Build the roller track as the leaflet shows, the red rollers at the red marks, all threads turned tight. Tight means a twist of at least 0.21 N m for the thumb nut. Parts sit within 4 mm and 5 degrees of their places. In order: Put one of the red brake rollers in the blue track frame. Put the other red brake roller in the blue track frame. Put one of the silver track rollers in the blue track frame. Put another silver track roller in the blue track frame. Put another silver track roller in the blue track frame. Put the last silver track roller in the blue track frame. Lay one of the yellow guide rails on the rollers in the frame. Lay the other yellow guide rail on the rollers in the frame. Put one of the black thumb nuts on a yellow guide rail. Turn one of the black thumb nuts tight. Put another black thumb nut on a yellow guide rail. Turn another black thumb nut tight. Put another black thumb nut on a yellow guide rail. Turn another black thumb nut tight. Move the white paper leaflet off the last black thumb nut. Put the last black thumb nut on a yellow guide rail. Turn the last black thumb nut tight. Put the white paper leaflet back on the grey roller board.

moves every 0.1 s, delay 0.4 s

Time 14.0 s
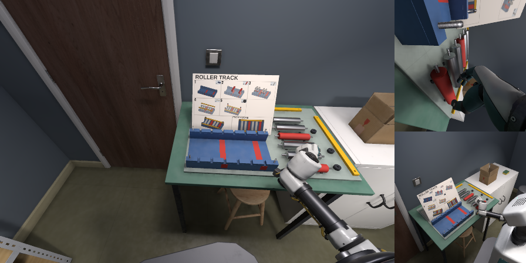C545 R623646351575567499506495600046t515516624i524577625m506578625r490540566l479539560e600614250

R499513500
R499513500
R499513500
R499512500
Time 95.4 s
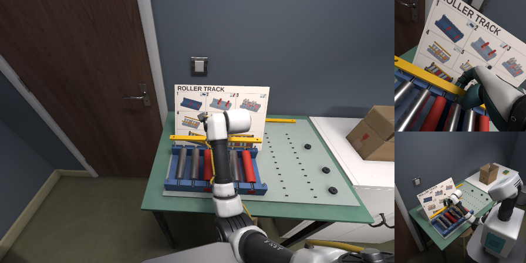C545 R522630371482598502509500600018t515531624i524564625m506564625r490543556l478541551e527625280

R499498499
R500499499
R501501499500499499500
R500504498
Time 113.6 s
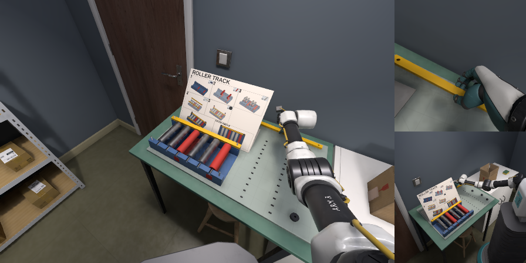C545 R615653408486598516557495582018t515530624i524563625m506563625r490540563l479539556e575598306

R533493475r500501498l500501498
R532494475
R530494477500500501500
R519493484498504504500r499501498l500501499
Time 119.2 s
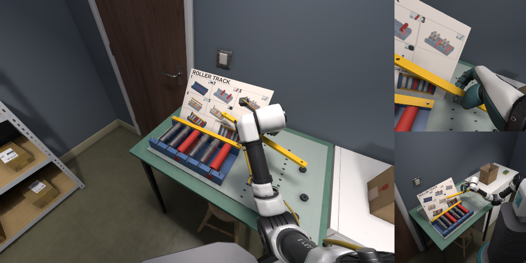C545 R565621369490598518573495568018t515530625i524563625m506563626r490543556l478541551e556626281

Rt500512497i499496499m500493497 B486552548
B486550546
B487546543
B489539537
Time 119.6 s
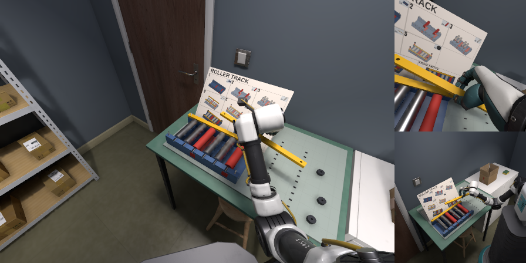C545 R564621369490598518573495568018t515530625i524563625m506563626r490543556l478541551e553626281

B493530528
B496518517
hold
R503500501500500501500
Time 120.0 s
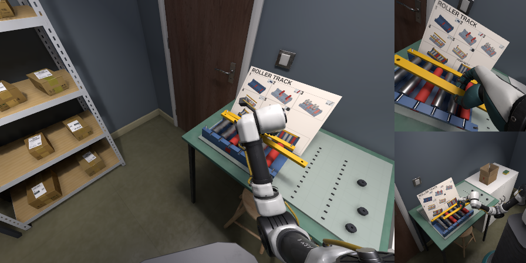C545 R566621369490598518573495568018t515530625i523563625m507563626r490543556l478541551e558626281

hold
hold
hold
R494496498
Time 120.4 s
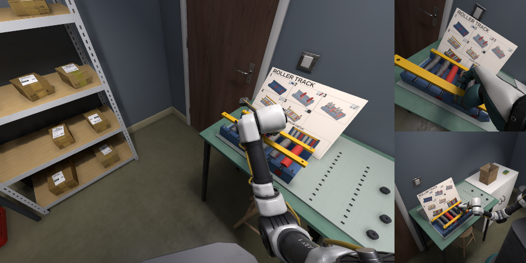C545 R567621370490598519573494568018t515530625i523563625m507563626r490543556l478541551e559626282

hold
hold
hold
hold
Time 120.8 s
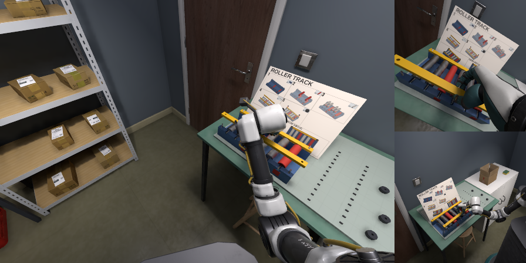C545 R565621369489598518573495568018t515530625i523563625m507563626r490543556l478541551e556626281

R498507503499501499500
R496515507498501498500
R495521507498501497500
R497520505499501498500
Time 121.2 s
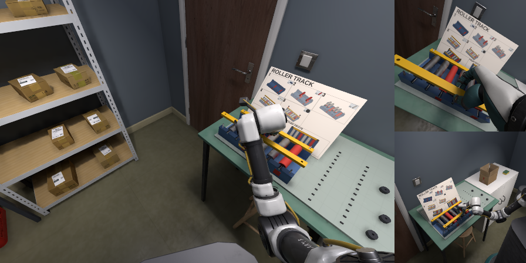C545 R566621369489598519573495568018t515530625i523563625m507563626r490543556l478541551e557626281

R499512501
R500503499
hold
R499498499
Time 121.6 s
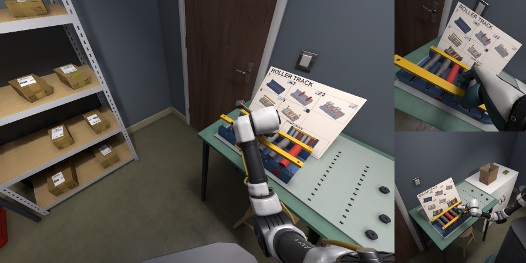C545 R565627372492598516574495567018t515530625i523563625m507563626r490543556l478541551e553627281

hold
R498499499499500500500
R498501499498500500500
R498504500
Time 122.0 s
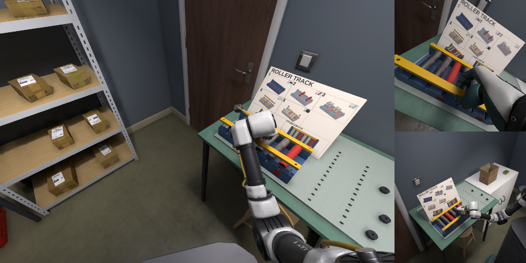C545 R565631372492598516574495567018t515530625i523563625m507563626r490543556l478541551e553627280

R499506500
R499505499
R500504499
R499503499
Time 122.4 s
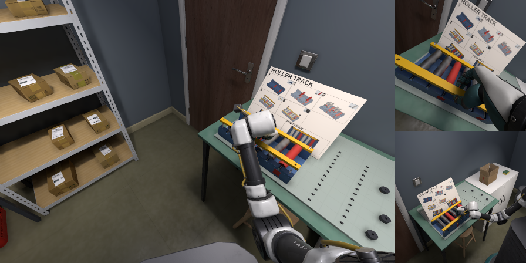C545 R565631372492599515574496567018t515530625i523563625m507563626r490543556l478541551e552627280

R498502498
R498502498
R499501499
R500501499
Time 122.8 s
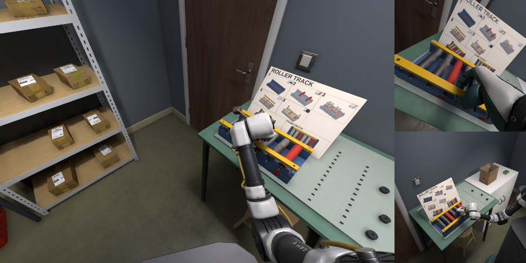C545 R564634372492599514574496567018t515530625i523563625m507563626r490543556l478541551e552628279

hold
hold
hold
hold
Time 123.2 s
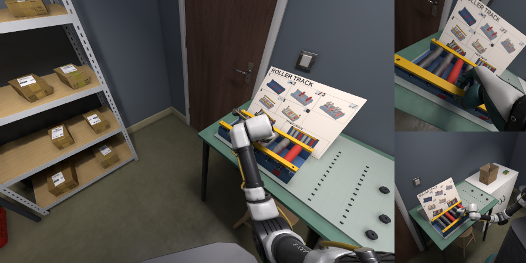C545 R564636372492599514574496567018t515530625i523563625m507563626r490543556l478541551e552628278

hold
hold
R500499500500500501500
R500501499
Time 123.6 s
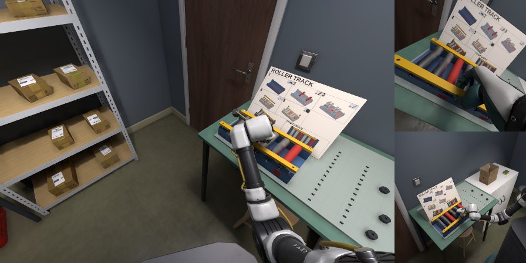C545 R564636372492599514574496567018t515530625i523563625m507563626r490543556l478541551e552628278

R500503499501500501500
R499504498502500501500
R499505498502500501500
R499507498501500501500
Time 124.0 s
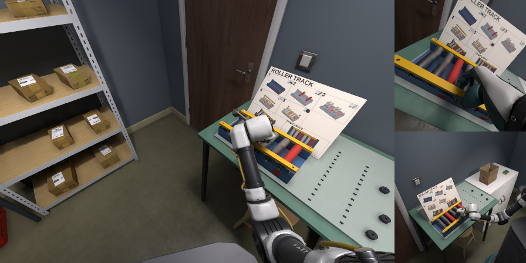C545 R565636372492599514574497567018t515530625i523563625m507563626r490543556l478541551e553628278

R499508499
R499506499
R499503499
hold
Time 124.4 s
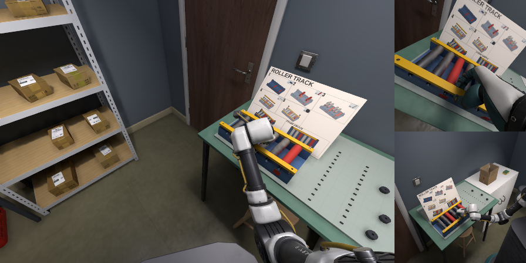C545 R565638372490598516574496567018t515530625i523563625m507563626r490543556l478541551e554629276

R499499499
hold
hold
Rt500506499i500498500m499496499
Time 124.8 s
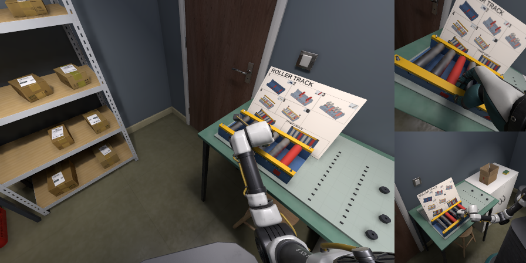C545 R565642372490598516574497567018t515530625i523563625m507563626r490543556l478541551e554629275

Rt499500500i500499500m500499500
Rt500498500i500502500m500502500
Rt500496500i500505500m501504500
Rt500490499i500512499m500512499r500499502l500499502
Rt500490499i500509500r500497503l501497503
Rt500493500r500498506l500498505
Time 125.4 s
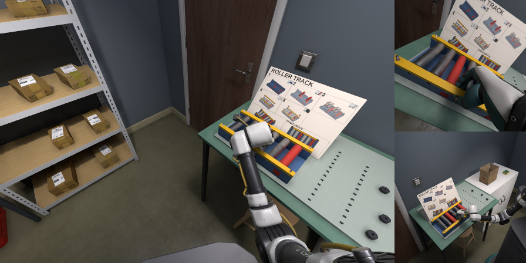C545 R565642372490598516574497567019t515529625i523563625m506563626r490543556l478541551e554630275

Rt500498500m499502500r500499504l500499503
Rr500500503l500500502
Rr500500502l501500502
R499493499r500500502
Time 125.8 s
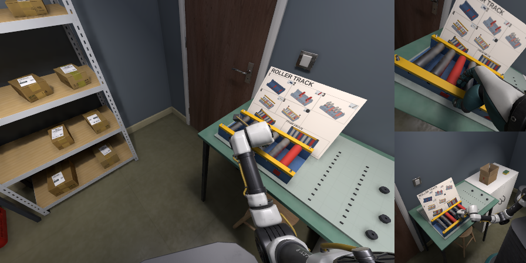C545 R565642372490598516574497567039t515520624i523574625m507574625r490541558l479539553e554630275

R499483499r500500502
R505477498500501501500r500500502l500500502
R515477495498503502500r500500502
R529484490495506503500r500500502l500500502
R542492485493510504500
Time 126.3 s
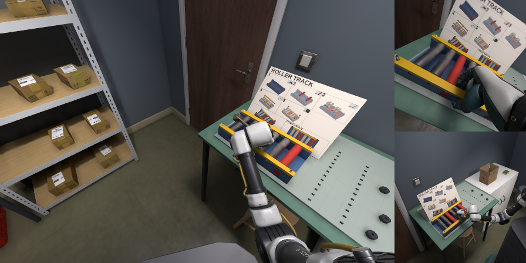C545 R565641372490598516574497567040t515519624i523574625m506575625r490541563l479539557e554629275

R549498481492512503500
R551499479491513502500
R549499478491513501500
R548499477491513499500
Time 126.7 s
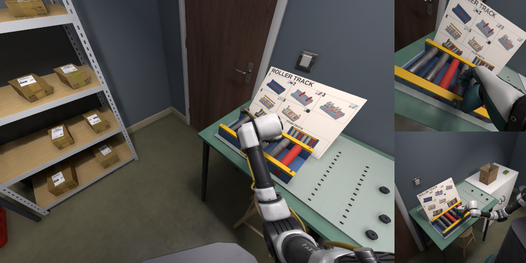C545 R571633370488598514577501564040t515519624i523574625m506575625r490541565l479539559e562627278

R548501477491513498500
R550502478492513497500
R550504480493513497500
R550506482494513496500
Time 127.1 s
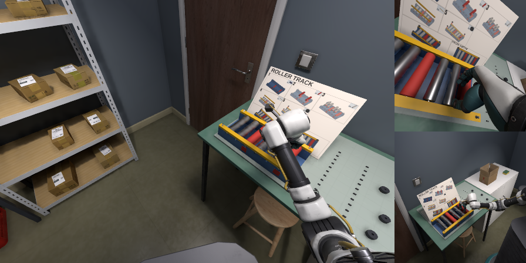C545 R591634362486599504587511548040t515519624i523574625m506575625r490541566l479539559e585618275

R549509484495512496500
R549512486497511496500
R550513486498511496500
R550513486499511496500
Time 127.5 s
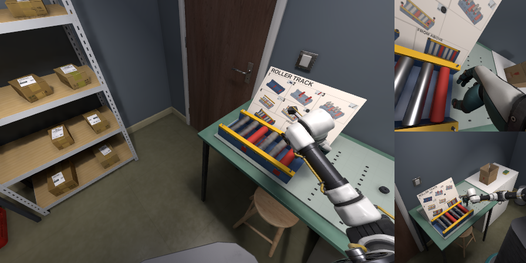C545 R612635353489599495595512530040t515519624i523574625m506575625r490541566l479539559e604605269

R550512486500510497500
R551511486501510497500
R551509484501510497500
R550506482501511496500
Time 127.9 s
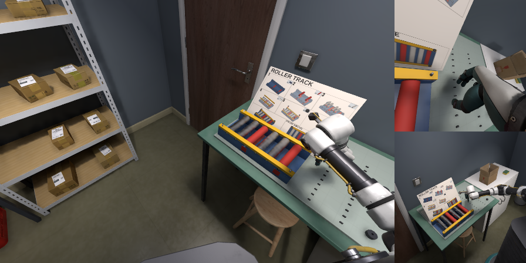C545 R633641346493599492599509513040t515519624i523574625m506575625r490541566l479539559e612595265

R550502480502512496500
R549500479503513497500
R549497477503513497500
R546495475504514497500
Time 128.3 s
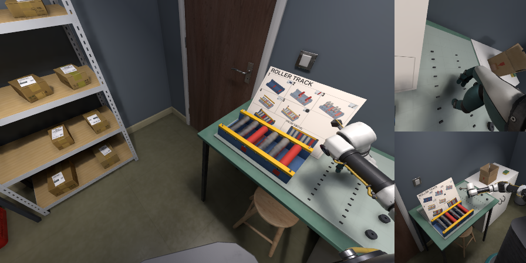C545 R654646341495600493600505498040t515519624i523574625m506575625r490541566l479539559e616589263

R538499477503512497500
R523507484502508498500
R507511493501504499500
R500506497
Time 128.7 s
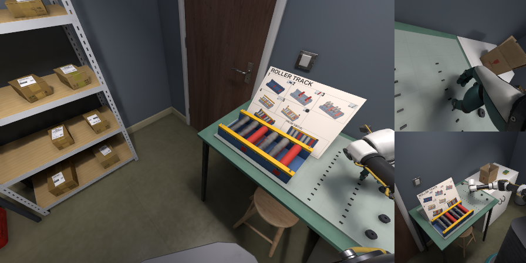C545 R675647333498600497598502481040t515519624i523574625m506575625r490541566l479539559e617586264

hold
hold
hold
hold
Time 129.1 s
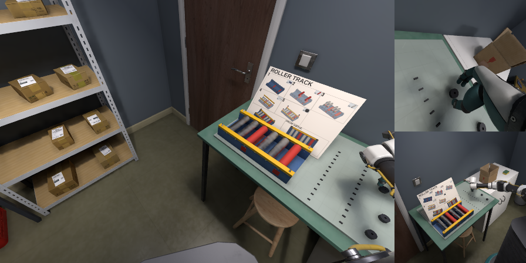C545 R687650326500600500595500468040t515519624i523574625m506575625r490541566l479539559e615588267

R497497499
R496497498
hold
R498497498
hold
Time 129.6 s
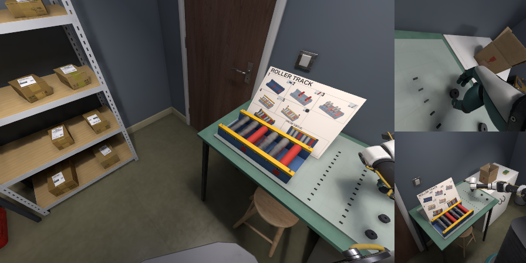C545 R687650326500600500595500468040t515519624i523574625m506575625r490541566l479539559e615589267

hold
R498504498
R497509498
R497512498
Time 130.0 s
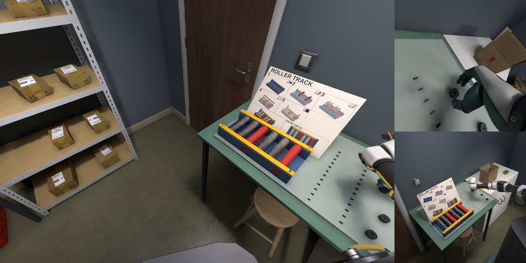C545 R687650326500600500595500468040t515519624i523574625m506575625r490541566l479539559e615588267

R497511499500500500500
R497507499
hold
hold
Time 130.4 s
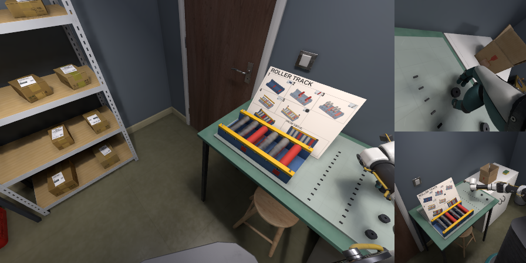C545 R687653326500600500595500468040t515519624i523574625m506575625r490541566l479539559e614590268

Rt500506500i500494500m500494500
Rt500512500i500488500m500488500
Rt500512500i500488500m500488500
hold
Rt501504499i500499499m500499499
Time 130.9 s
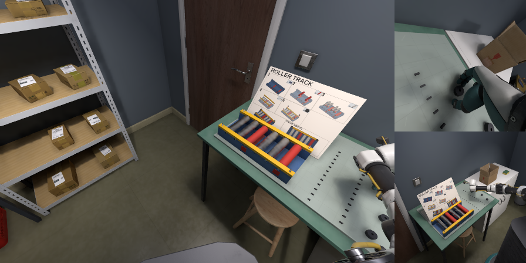C545 R686656326500600500595500468040t515519624i523574625m506575625r490541566l479539559e612593269

Rt501510497i499498499m500497498r500500497l500501498
R498496498t502514495i499495498m500495497l501500497
R498487498l501501497
R496477500499499500500t501513496i499491498m500492497r500500497l501501497
